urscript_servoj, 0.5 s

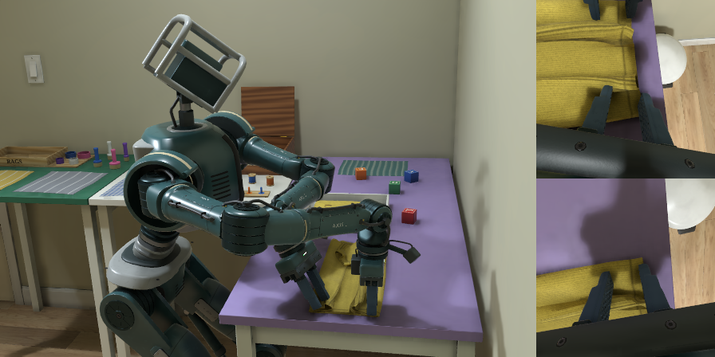R joints 92 40 -100 88 92 -82 45, 512 -203 796, -1 0 -100, 6 -100 0, 33. L joints 79 -18 -92 83 49 -89 86, 396 -210 803, 49 -13 -86, -26 -97 0, 33. Torso joints 266. Base. Camera 646 -1453 1497, -26 92 -31, 96 26 -5
servoj([1.6073, 0.6904, -1.7407, 1.5394, 1.6089, -1.4320, 0.7864]) # right
rq_move(179) # right
servoj([1.3712, -0.3131, -1.5976, 1.4460, 0.8534, -1.5474, 1.5012]) # left
rq_move(179) # left
set_torso([0.266])
set_base([0.000, 0.000, 0.0000])

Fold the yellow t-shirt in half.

servoj([1.5999, 0.6878, -1.7427, 1.5340, 1.6059, -1.4265, 0.7839]) # right
servoj([1.3619, -0.3156, -1.6057, 1.4280, 0.8469, -1.5321, 1.4936]) # left
